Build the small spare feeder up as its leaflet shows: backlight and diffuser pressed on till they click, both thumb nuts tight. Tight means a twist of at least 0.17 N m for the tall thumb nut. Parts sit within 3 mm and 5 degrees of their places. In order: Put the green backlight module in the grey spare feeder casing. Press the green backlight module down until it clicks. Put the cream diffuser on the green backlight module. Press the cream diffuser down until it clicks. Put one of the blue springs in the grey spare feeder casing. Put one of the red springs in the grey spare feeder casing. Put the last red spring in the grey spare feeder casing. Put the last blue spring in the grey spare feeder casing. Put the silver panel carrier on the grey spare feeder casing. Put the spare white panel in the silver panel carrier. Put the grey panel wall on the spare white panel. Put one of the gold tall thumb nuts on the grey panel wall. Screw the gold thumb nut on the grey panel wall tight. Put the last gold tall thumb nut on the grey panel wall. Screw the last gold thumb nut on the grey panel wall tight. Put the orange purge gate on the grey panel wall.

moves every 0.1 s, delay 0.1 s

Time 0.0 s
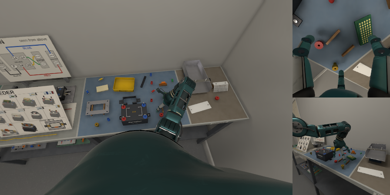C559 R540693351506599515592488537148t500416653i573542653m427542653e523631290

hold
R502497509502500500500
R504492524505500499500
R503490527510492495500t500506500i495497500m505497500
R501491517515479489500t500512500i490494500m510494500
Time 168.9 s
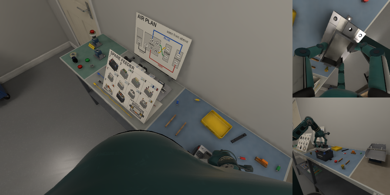C559 R576673263500600500433500426074t500452652i538522652m462522652e507647246

R500487500i496493499m501495500
R501488500i496493499m501495500
R500494500i496493499m501494500
Ri496493499m501494500
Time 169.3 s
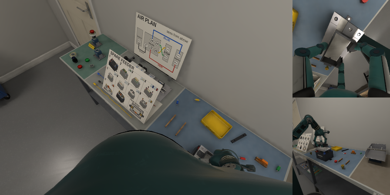C559 R576669263499600500433499426074t500452652i538522652m462522652e509647246

Ri496493499m501494500
R500501500i496493499m501494499
R501504501i496493499m501494499
R501508501499501499500i496493499m501494499
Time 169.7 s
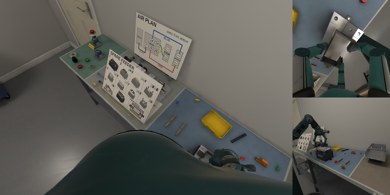C559 R576669263499600499433499426074t500452652i538522652m462522652e509647246

R500509500i496493499m501495500
R500507500i496493499m501495500
R500506500i496493499m501494500
R500506500i496494499m501494499
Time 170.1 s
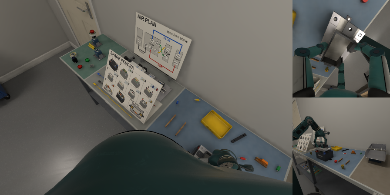C559 R576672263500600499432499426074t500452652i538522652m462522652e507647246

Ri496494499m501494499
Ri496494499m501494499
Ri496493499m500495500
Ri496493499m500495500
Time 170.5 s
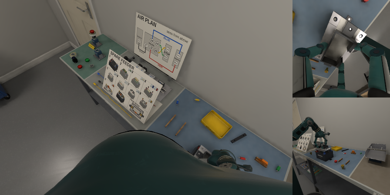C559 R576674263500600499432499426074t500452652i538522652m462522652e506647246

R500500500i496494499m500495500
R500503500i496494499m501494499
R500506500i496494499m501494499
Ri496494499m501494499
R499502500i496494499m500495500
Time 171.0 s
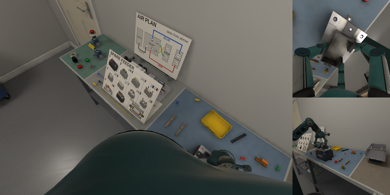C559 R576675263500600499432499426074t500452652i538522652m463522652e506647246

Ri496494499m500495500
Ri496494499m500495500
Ri496494499m501496500
Rt500503501i502497501m495499502
Rt500488503i513505503m484507503
Rt500475502i527515502m476513502
Rt500469499i530517499m470517498
